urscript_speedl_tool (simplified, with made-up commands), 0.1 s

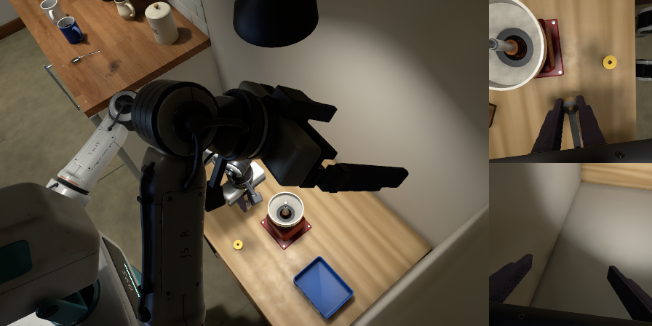R 107 392 258, 74 62 26, -46 18 87, 128. L -93 996 447, 0 100 0, -77 0 -63, 22. Base. Camera 1092, -9 85 51, 99 10 0

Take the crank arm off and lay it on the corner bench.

right: speedl(in_tool([0.000, 0.000, 0.000, 0.00, 0.00, 0.00]), a=5)
right: rq_move(0)
left: speedl(in_tool([-0.013, 0.004, 0.182, 0.00, 0.00, 0.00]), a=5)
left: rq_move(255)
set_base([0.000, 0.000, 0.00])
